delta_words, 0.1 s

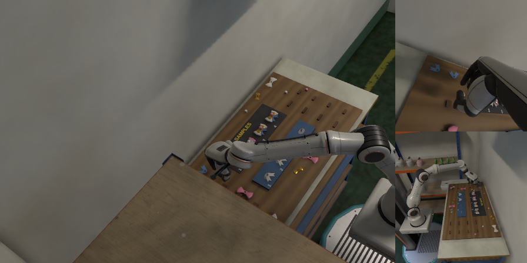R -86 1426 889, -3 100 -2, -54 0 84, 7, tips 24 46 154, 25 87 156, 9 62 105, -14 57 94, -30 55 85. Base. Camera 2332, -9 79 61, 99 12 0

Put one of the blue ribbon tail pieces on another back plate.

R left 53 near 12 ccw 7 tipleft 1 close 1t500500500i500499500m500500500r500500500l500500500 B500500500
